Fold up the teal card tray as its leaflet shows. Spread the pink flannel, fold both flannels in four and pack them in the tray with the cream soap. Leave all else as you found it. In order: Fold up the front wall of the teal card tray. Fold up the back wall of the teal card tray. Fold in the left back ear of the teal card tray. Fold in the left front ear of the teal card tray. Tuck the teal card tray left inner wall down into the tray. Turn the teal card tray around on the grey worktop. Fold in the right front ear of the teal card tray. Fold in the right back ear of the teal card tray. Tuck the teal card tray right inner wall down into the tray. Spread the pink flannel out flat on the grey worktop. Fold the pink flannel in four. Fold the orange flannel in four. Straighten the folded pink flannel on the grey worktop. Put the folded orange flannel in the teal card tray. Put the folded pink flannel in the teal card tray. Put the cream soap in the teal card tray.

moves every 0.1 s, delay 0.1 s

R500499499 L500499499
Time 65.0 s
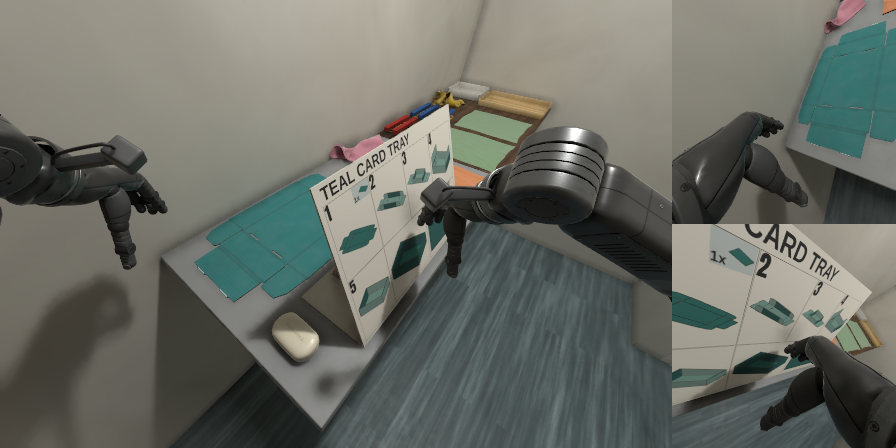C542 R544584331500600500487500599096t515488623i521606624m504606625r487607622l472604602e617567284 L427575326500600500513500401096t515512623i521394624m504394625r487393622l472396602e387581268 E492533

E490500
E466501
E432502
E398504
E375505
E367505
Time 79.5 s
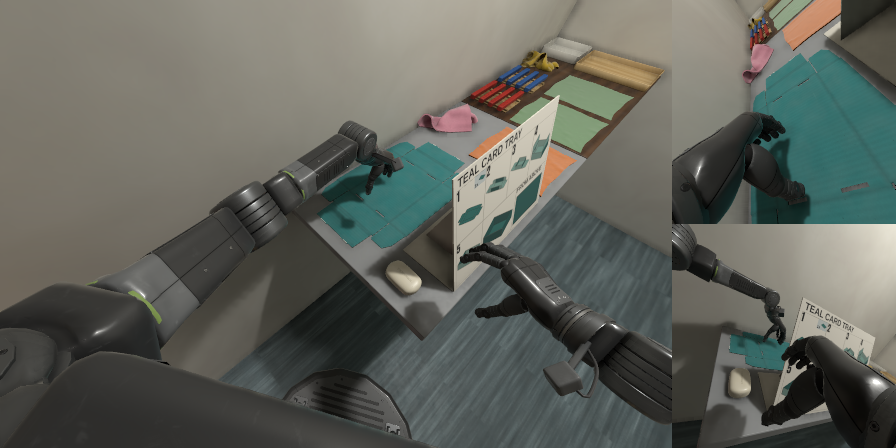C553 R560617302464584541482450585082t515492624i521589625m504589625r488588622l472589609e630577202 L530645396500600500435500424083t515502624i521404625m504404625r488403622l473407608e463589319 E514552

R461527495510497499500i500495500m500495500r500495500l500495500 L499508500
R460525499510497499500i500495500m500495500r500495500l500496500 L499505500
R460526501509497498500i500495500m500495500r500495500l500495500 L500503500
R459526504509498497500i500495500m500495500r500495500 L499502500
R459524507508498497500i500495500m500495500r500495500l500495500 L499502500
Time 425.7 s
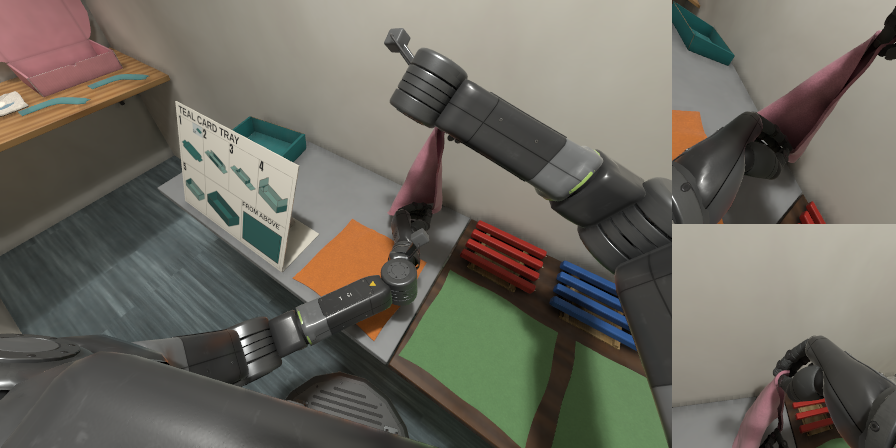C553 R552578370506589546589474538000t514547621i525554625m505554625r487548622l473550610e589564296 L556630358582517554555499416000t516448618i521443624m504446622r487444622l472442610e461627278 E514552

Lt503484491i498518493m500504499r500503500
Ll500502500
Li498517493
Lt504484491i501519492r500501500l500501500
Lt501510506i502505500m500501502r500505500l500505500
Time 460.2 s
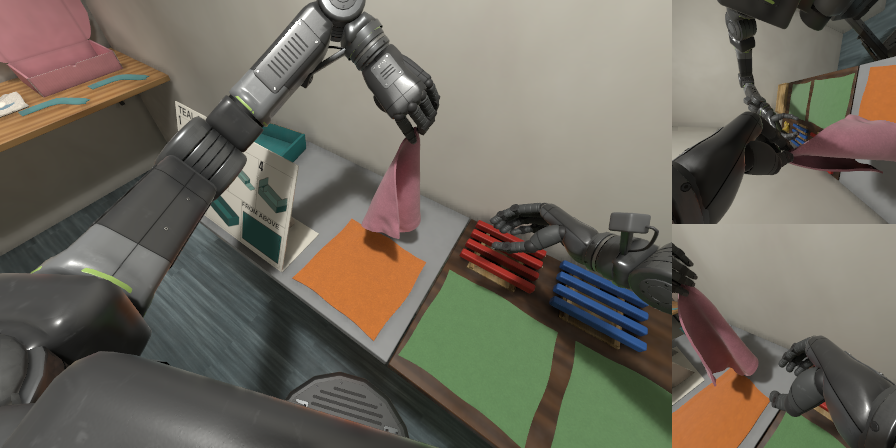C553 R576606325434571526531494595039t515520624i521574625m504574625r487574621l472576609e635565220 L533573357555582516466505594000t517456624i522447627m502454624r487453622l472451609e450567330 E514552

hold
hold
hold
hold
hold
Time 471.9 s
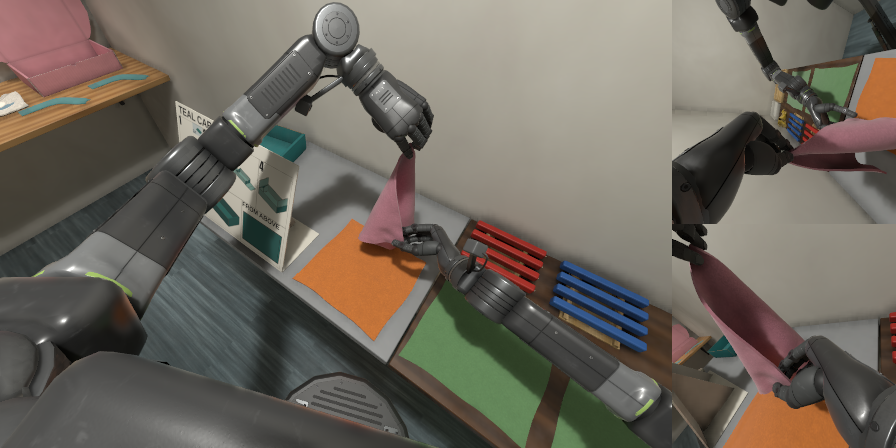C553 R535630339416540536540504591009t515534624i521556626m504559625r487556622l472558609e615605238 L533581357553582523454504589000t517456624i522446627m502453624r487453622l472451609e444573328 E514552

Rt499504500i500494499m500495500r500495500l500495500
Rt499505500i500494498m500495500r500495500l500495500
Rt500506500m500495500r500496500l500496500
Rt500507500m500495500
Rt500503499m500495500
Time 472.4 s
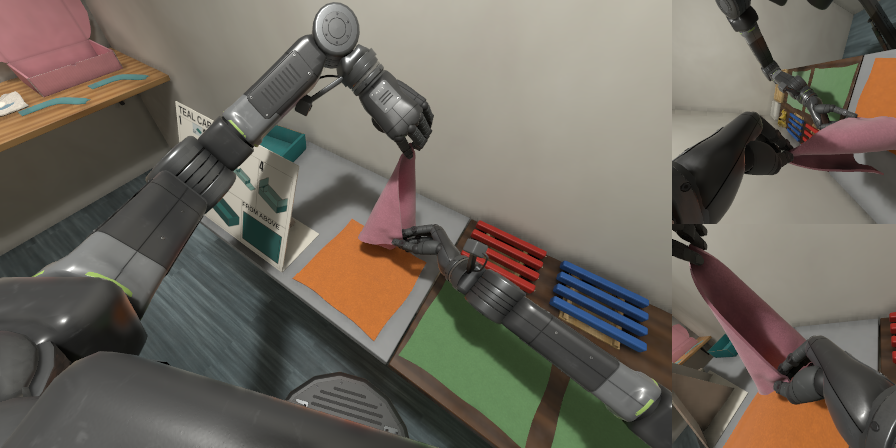C553 R535630339416540536540504591000t515537625i522551626m504552625r487548622l472550609e615605238 L533581357553582523454504589000t517456624i522446627m502453624r487453622l472451609e444573328 E514552

Rt501512496i499494498m500497498
Rt503525490i498487495m501494496
Rt505537482i497481491m501491494
Rt505539480i497480490
hold
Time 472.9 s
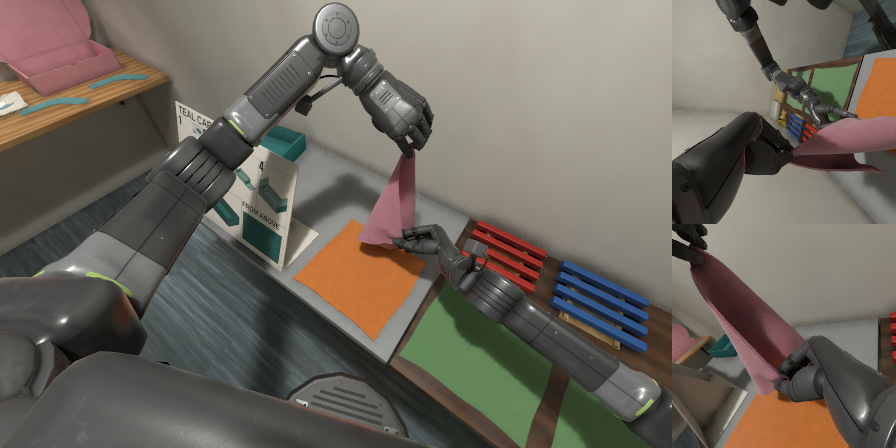C553 R535630339416540536540504591000t515539625i522550626m504550625r487547622l472549609e615605238 L533581357553582523454504589000t517456624i522446627m502453624r487453622l472451609e444573328 E514552

hold
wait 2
R500496497500501499500 L499497499499497500500
R501493495500501498500 L499495500499495499500
R503488492500501496500 L498492502498492498500
R505485491500501495500 L498491503497490497500
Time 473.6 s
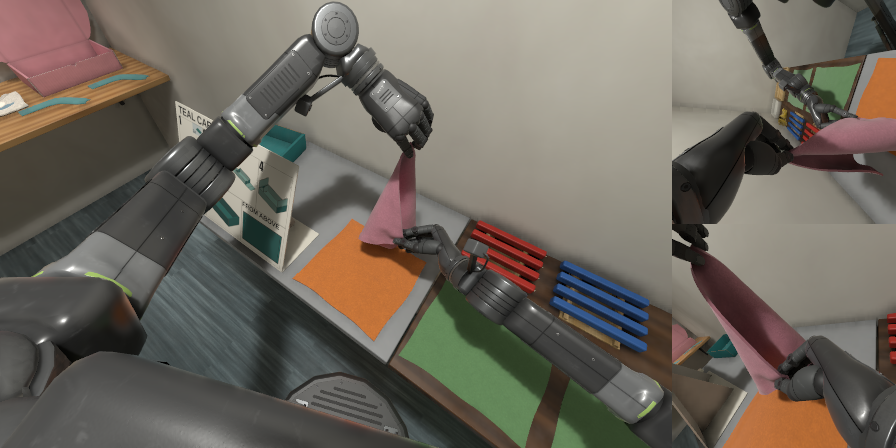C553 R536630338417541536541504591000t515540625i522551626m504550625r487547622l472549609e615605238 L533581357552582524451505587000t517456624i522446627m502453624r487453622l472451609e443573328 E514552

R507482490500501494500 L498490504496487497500
R509481490500502494500 L498490505496486497500
R511480491500502494500 L499490506496485497500
R511481493501502494500 L499491506496486497500
R513482495501501494500 L500492506496486497500
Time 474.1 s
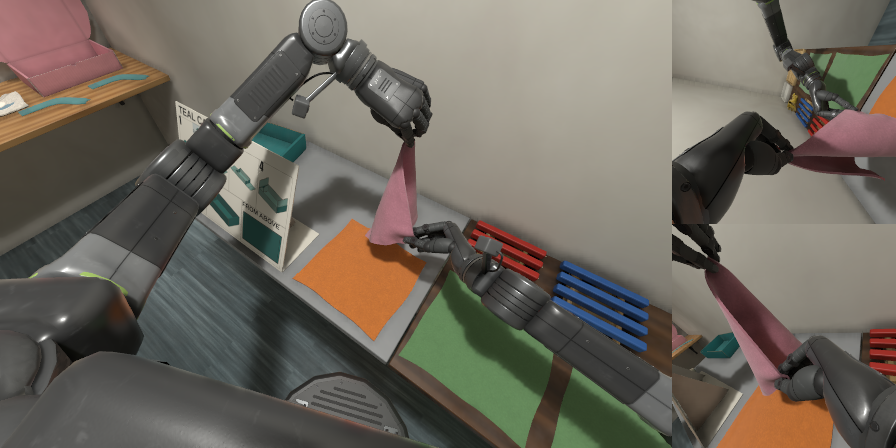C553 R540622334422549538544500590000t515540625i522551626m504550625r487547622l472549609e620600236 L533577359550581530435513575000t517456624i522447627m502454624r487453622l472451609e440575327 E514552

R513482496500502494500 L499493507496485496500
R515483497500502494500i497479490 L500494507496485496500
R514484498500502494500 L500496507495485496500
R515485499500501494500 L501497508495486497500
R515486501500502494500 L500499508496486497500
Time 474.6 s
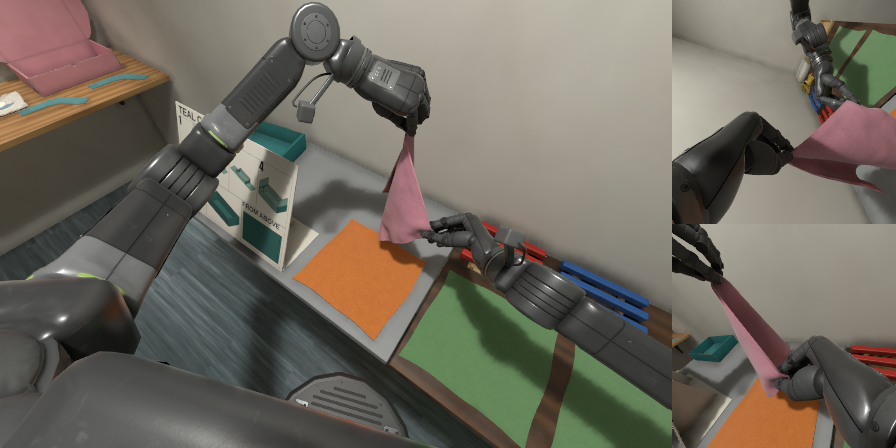C553 R547614333428556541546495588000t515540625i522551626m504550625r487547622l472549609e625592234 L533574363547581536420522555000t517455624i522447627m502454624r487453622l472451609e436576327 E514552

R515486502501502494500m501490495 L501500508496486497500
R515487503501502494500e507484502 L501501508496485497500
R515487504500502494500 L501501508496486497500
R516488506500502494500 L501501509496486496500
R515488507500502494500 L501501509496486496500
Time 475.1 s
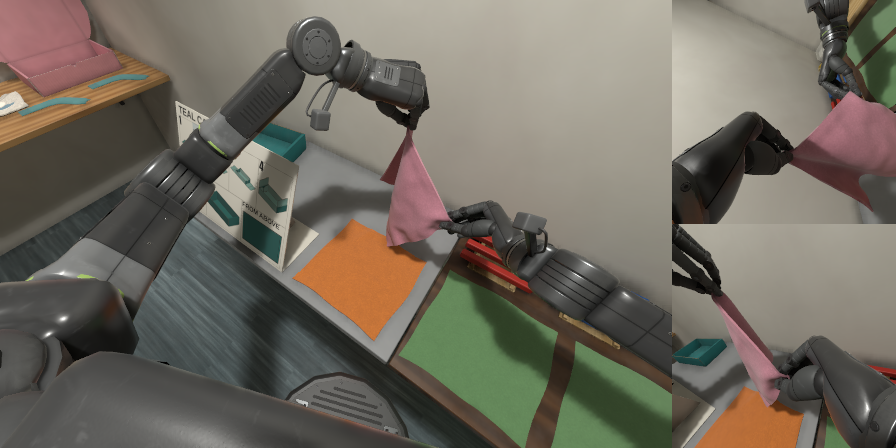C553 R556608334436563543549490587000t515540625i522551626m503549625r487547622l472549609e629585235 L534574368541582540410529533000t517455624i522446627m503454624r487453622l472451609e434578326 E514552

R515488507501502493500 L502502509496485497500e499500500
R514488508500502494500 L502502509496485497500
R514488509500501494500 L502502510496485497500
R514488510500502494500 L502503510496486497500
R514489510501502494500 L502503510496486497500
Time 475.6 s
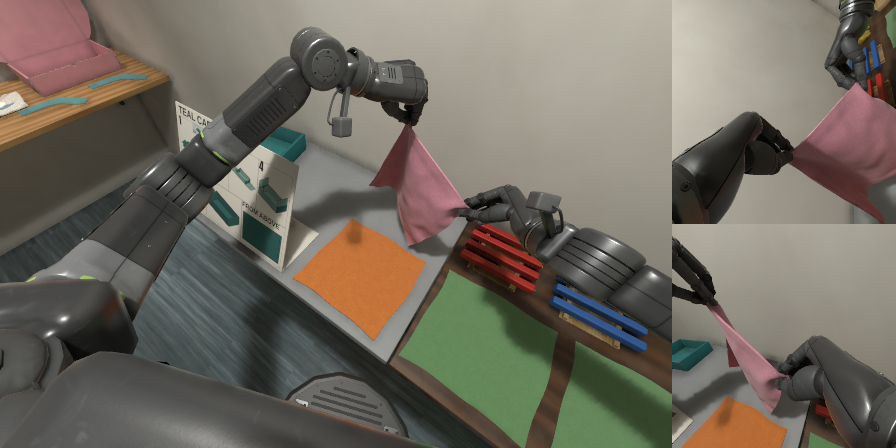C553 R564603339444569545550484585000t515541625i522551626m503549625r487547622l472549609e630580236 L535576373535583544407536507000t517455624i522446627m503454624r487453622l472451609e434579325 E514552

R513488511501502494500 L502503510496486496500
R512489511500502494500 L502503510496485496500
R512488512500502493500 L502503511496485497500
R511489512500502494500 L502503511496485497500
R511489513501502494500 L503504511496486497500
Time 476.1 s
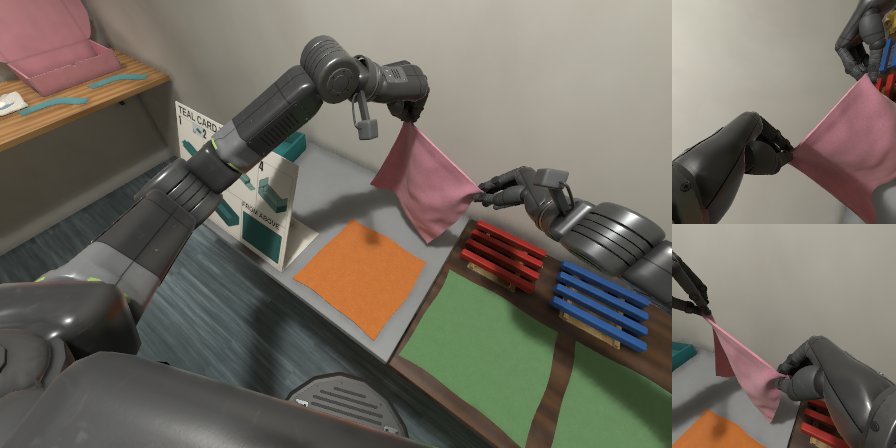C553 R571599344453574547550479584000t515541625i522551626m503549625r487547622l472549609e631577240 L536578379529584545410541482000t517455624i522446627m503454624r487453622l472451609e437581325 E514552

R510490513501502494500 L503505511496486497500
R510491514501502493500 L503505512496485497500
R509492514500502493500 L503505512496485497500
R508492514500502494500 L503505512496485497500
R508492514500502494500 L503506512496485497500
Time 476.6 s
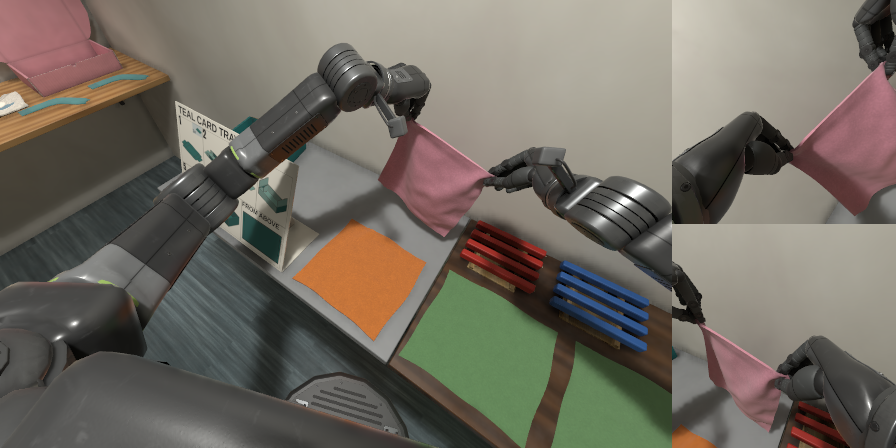C553 R577595351462579549550473582000t515541625i522551626m503549625r487547622l472549609e630576245 L538581385522586545420543458000t517455624i522446627m503454624r487453622l472451609e443583324 E514552

R507493514501502494500 L503507511496486497500
R506494514501502494500 L503507512496486497500
R506495514501502494500e496496513 L503507512496485497500
R506496514500502494500 L503507513496485497500
R506496514500502493500 L503508513496485497500
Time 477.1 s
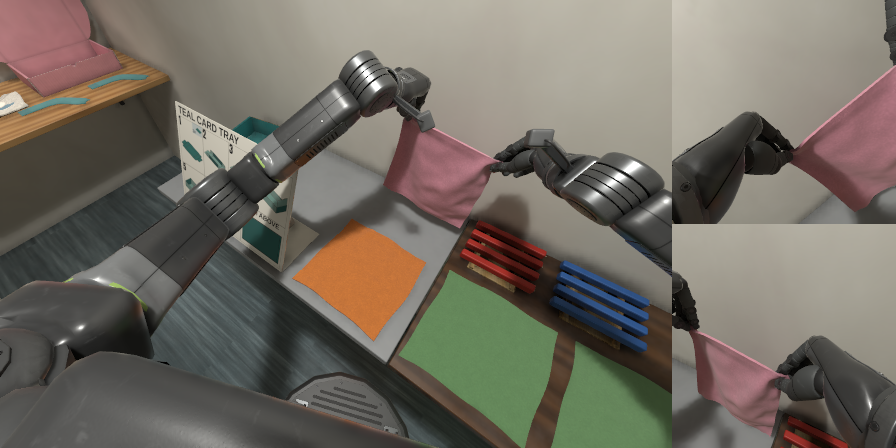C553 R581592359472582551550468580000t515541625i522551626m503549625r487547622l472549609e628575251 L540585391516589543435542437000t517455624i522446627m503454624r487453622l472451609e452585323 E514552

R505497514500502493500 L503509513496486497500
R504498514501502493500 L504509512496486497500
R503499513501502494500 L504508513496486497500
R503500512500502495500 L504507512497486497500
R503500511500502495500 L503507511497487497500
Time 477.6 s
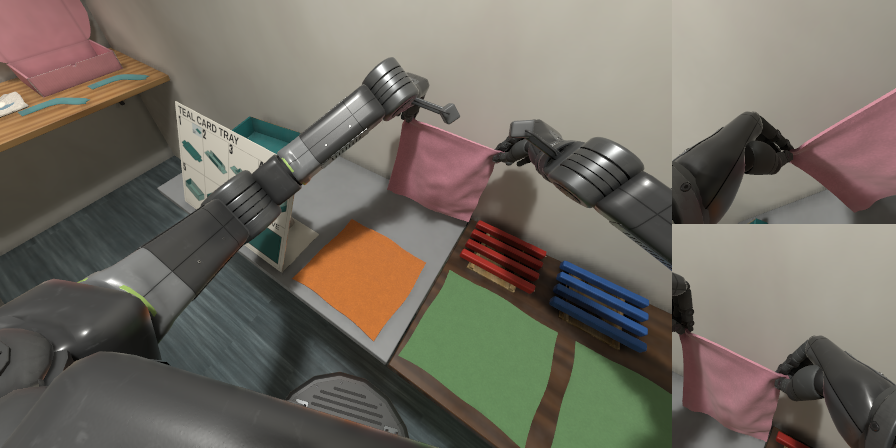C553 R584592366483584552549462579000t515541625i522551626m503549625r487547622l472549609e625575257 L542590398511591539454540420000t517455624i522446627m503454624r487453622l472451609e462585322 E514552

R502501508500501496500 L501506508498490498500
R500501506501501497500 L500504506498493499500
R499500503
hold
L499498499
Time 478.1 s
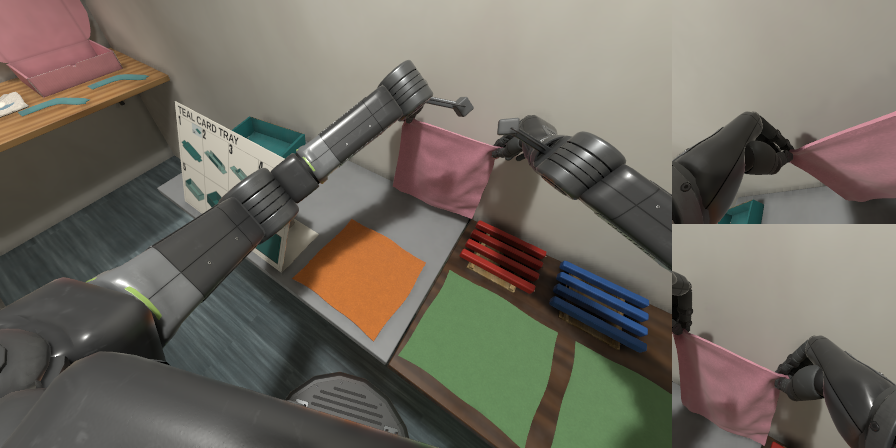C553 R586593370488585552548459577000t515541625i522551626m503549625r487547622l472549609e623575260 L543593402507593537468537413000t517454624i522446627m503455624r487453622l472451609e468583321 E514552

hold
hold
hold
hold
R499499499500500499500
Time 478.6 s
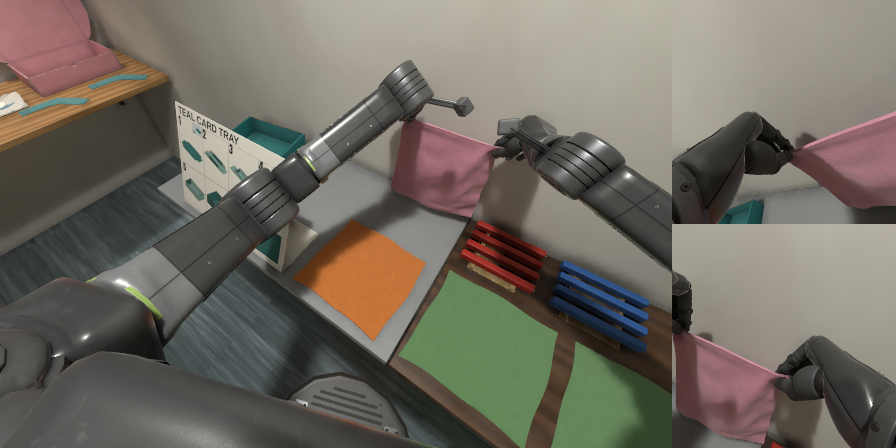C553 R586593370488584552548459577000t515541625i522551626m503549625r487547622l472549609e623575260 L543593402507593537468537413000t517454624i522446627m503455624r487453622l472451609e469583321 E514552

hold
hold
hold
hold
hold
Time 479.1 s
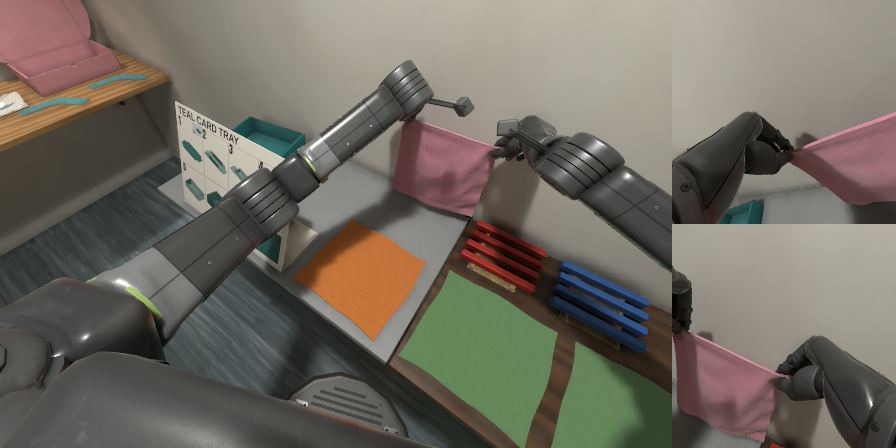C553 R586593370489585552548459577000t515541625i522551626m503549625r487547622l472549609e623575260 L543593402507593537468537413000t517454624i522446627m503455624r487453622l472451609e469583321 E514552

hold
hold
hold
hold
hold
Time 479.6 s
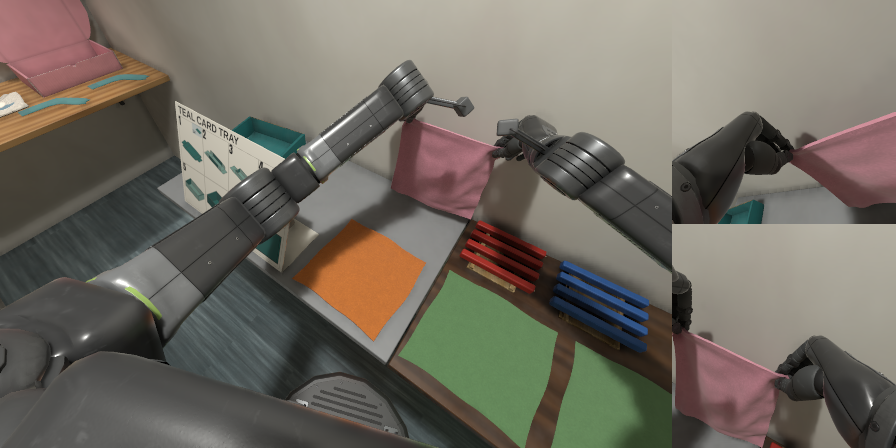C553 R586593370489585552548459577000t515541625i522551626m503549625r487547622l472549609e623575260 L543593402507593537468537413000t517454624i522446627m503455624r487453622l472451609e469583321 E514552

hold
hold
hold
hold
hold
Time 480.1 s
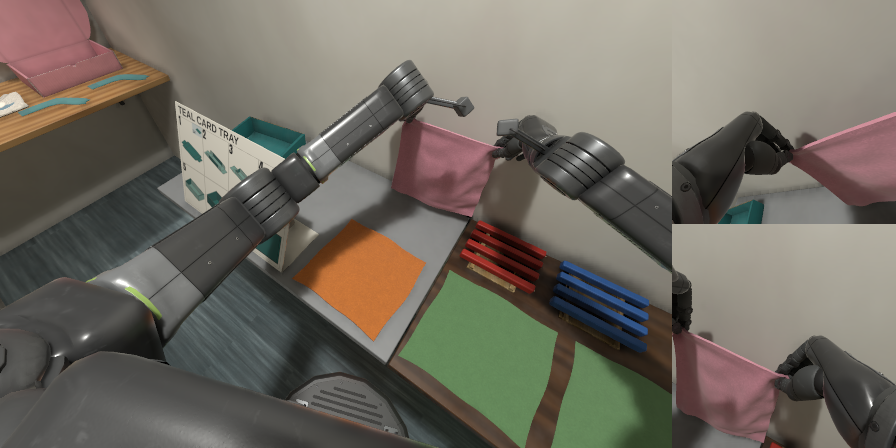C553 R586593370489585552548459577000t515541625i522551626m503549625r487547622l472549609e623575260 L543593402507593537468537413000t517454624i522446627m503455624r487453622l472451609e469583321 E514552

hold
hold
hold
hold
hold
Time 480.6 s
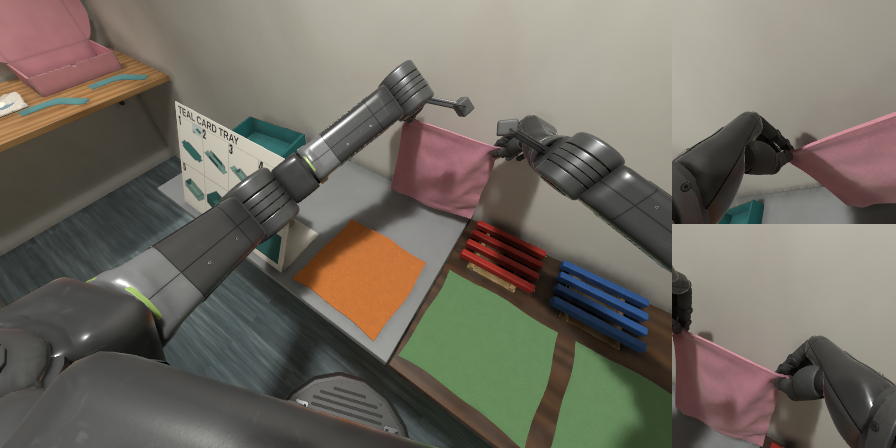C553 R586593370489585552548459577000t515541625i522551626m503549625r487547622l472549609e623575260 L543593402507593537468537413000t517454624i522446627m503455624r487453622l472451609e469583321 E514552

R499504500 L499504500
R500510500 L500511501501499500500
R500517500500499500500 L500518501
R499520499501498500500 L499522499502499500500
R495521494 L495521494e491514496
